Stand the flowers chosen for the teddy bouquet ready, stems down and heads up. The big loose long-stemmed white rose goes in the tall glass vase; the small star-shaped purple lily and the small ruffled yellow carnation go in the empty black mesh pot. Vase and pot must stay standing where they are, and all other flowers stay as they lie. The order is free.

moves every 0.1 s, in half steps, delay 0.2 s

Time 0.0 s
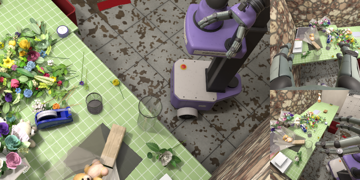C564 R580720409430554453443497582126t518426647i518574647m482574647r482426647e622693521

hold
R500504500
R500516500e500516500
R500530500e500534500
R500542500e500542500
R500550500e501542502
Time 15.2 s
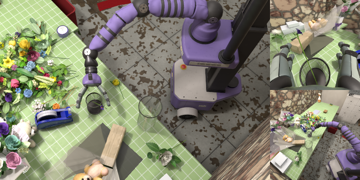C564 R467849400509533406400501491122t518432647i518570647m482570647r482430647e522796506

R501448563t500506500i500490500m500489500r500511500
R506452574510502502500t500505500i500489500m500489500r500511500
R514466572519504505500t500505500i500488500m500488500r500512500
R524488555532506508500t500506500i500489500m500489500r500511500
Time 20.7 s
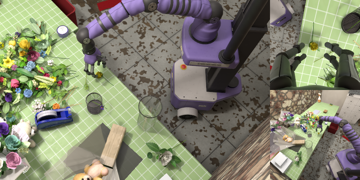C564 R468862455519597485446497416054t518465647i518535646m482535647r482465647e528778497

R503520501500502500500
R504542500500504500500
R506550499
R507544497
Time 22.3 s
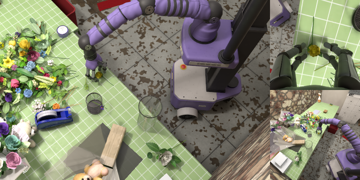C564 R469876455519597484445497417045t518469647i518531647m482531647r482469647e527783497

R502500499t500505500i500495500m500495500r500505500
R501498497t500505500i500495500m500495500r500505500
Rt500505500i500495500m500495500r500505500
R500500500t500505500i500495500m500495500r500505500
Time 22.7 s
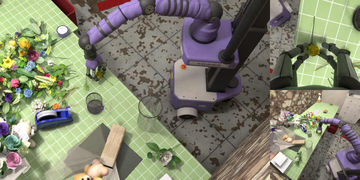C564 R469876455519597484445497417033t518475647i518525647m482525647r482475647e527782497

Rt500505500i500495500m500495500r500505500
Rt500500499i500495500m500501500r500505500
Rt500498500i500495500m500501500r500505500
Rt500498500i500495500r500501500
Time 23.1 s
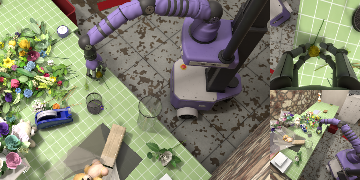C564 R469876454519597484445497417022t518481647i518519647m482521647r482480647e526783497

Ri500495500r500499500
Ri500495500
Rt500502499i500498499m500497499r500503499
Rt500504499i500496498m500494498r500507498
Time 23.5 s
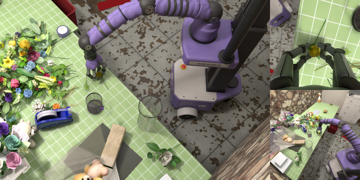C564 R469876454519597484445497417018t518479647i518514647m482522647r482482647e526783497

hold
hold
hold
hold
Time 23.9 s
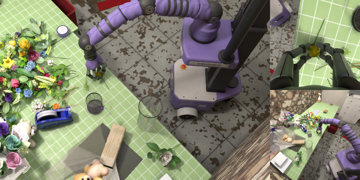C564 R469876454519597484445497417014t518482646i518512646m482520646r482483646e526783497

R501500506
R501500506
hold
R502500499
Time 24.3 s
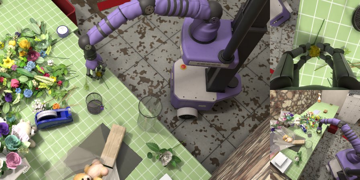C564 R469876455519597484445497417014t518482646i518512646m482520646r482484646e526782498

hold
R499498503498500501500
R499484503496498502500
R499468503493494503500
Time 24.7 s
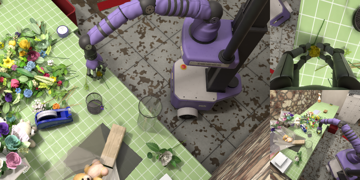C564 R469876455519597484445497417014t518482646i518512646m482519646r482483646e527782498

R501454497484486509500
R502446495476476515500
R503442488468468523500t500502499m500496499r500504499
R506444480464464529500
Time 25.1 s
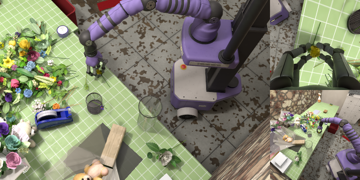C564 R469868455515596477452487413012t518482646i518511645m482519646r482485646e529774504

R506446473467464534500
R503448468469464540500t500501500
R503452466473464544500
R502452464477464547500
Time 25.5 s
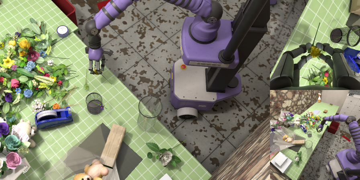C564 R470856449503590456483457411011t518483645i518511645m482519646r482486646e533764517

R502452460480466550500
R502454460483468551500
R501454458486468554500
R497454458489468555500
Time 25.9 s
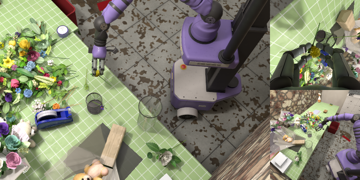C564 R470845440486579440525444421011t519483646i518510645m482519646r482486646e537760527

R496454456490470557500i500499500
R497454458492472556500
R496454456494472557500
R494456457495472559500r500503499
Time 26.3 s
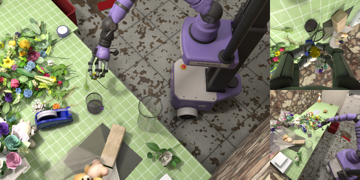C564 R469835430471564429564457436011t519483646i518510645m482519646r482486646e537762533

R492460457494474561500
R491464460495478563500
R490476463497480558500
R495490467497482554500
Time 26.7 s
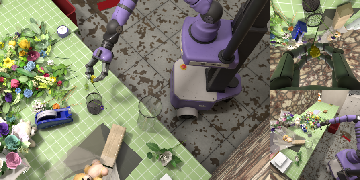C564 R467825421461545420587491452011t519483646i518510645m482519646r482486646e534768536

R495508478498486540500
R499520487499492527500
R498516496498496516500
Rm500495499
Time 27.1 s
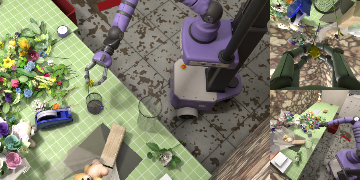C564 R466824415458529414590522463011t519483646i518510645m482519646r482486646e529778537

hold
R501498502
R500500504501502497500m500496499
R499500503506502493500
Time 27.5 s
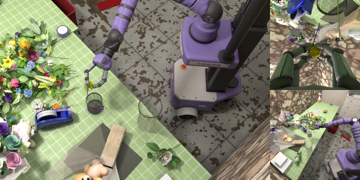C564 R465825414458526413590526464011t519483646i518510645m482518646r482486646e529779537

R500498500510500489500
R500500500516502482500
R500504500521504478500
R501524497520504480500
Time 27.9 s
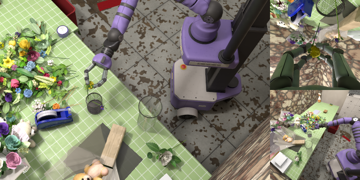C564 R465826415459534415591522465011t519483646i518510645m482518646r482486646e531773534

R499550498515502485500
R499564494
R500566491503502497500
R500558491
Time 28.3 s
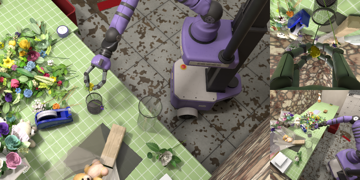C564 R465833414463550421593515466011t519483646i518510645m482518646r482486646e530772528

R502544488m500495499
R502534490
R501526493
R501514497
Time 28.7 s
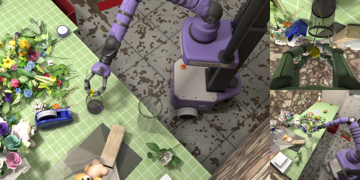C564 R465845412463550422593514465011t519483646i518510645m482518646r482486646e528776524

hold
hold
hold
hold
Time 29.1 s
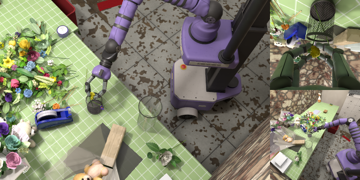C564 R465848412463550422593514465011t519483646i518510645m482518646r482486646e527777523

R502498499
R501498497
R499498498500500500500
hold
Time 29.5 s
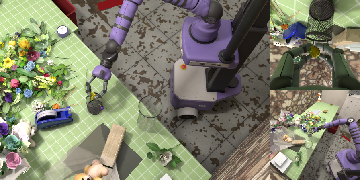C564 R466848411463550422593514465011t519483646i518510645m482518646r482486646e527777522

R499500503
hold
hold
Rm500498499r500501500
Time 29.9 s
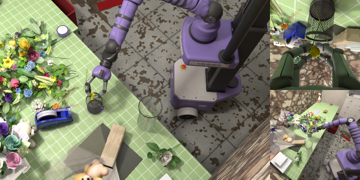C564 R466848411463550422593514465011t519483646i518510645m482518646r482486646e527777523

Rt500499500i500499500m500499500r500501500
Ri500501500m500501500r500499500
Rt500498500i500502500m500502500r500498500
Rt500498500i500503500m500503500r500497500
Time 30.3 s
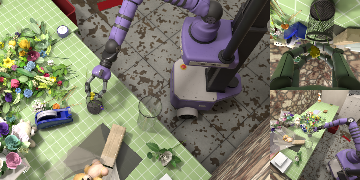C564 R466848411463550422593514465012t519482646i518510646m482519646r482485646e527777523

Rt500497500i500504500m500503500r500497500
Rt500491500i500514500m500508500r500490500
Rt500486501i500519501m500513500r500485500
Rt500482501i500523501m500517500r500481500
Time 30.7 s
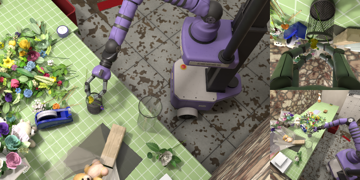C564 R466848411463550422593514465018t519480646i518514645m482522646r482482646e527777523

Rt500488500m500512500r500485500
Rt500494500r500491500
hold
hold
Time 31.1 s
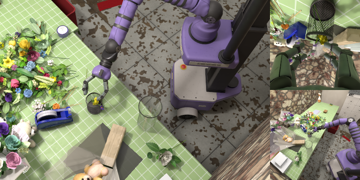C564 R466848411463550422593514465059t519462647i518536647m482538646r482463646e527777523

hold
hold
R503498497
hold
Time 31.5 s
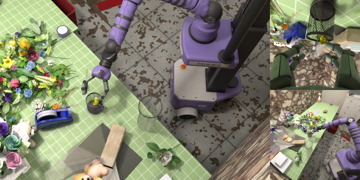C564 R465848412463550422593514465061t519461647i518538646m482539646r482461646e527777523

R503500497
hold
R505492507t500496500i500505500m500504500r500496500
R511480521
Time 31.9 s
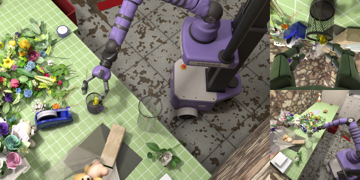C564 R466848411463550422593514465061t519461647i518538646m482539646r482461646e527777523

R523460533502500499500i500504500
R535440539503500497500
R546426526509502490500
R555422500517502484500
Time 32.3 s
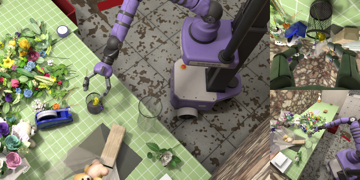C564 R470842416463551422593514465069t519457647i518543647m482542646r482458646e532768529

R561424469522500480500e561408445
R562430451524498479500e556424428
R562438438524496481500e545446424
R563448433525494483500
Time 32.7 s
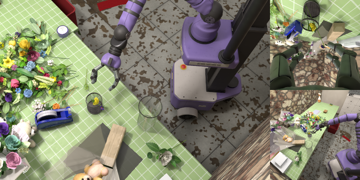C564 R482826415469565430594507466069t519457647i518543647m482542646r482458646e545749519

R563456429526492484500
R566462426525490487500
R567470423525490487500
R567478423526490489500
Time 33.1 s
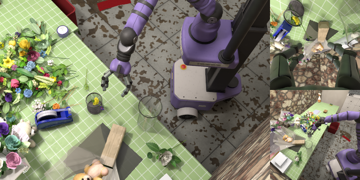C564 R496815400482580443596501471069t519457647i518543647m482542646r482458646e551744502

R570486420525488491500
R573492418525488491500
R573500418523488492500
R575510417521490493500
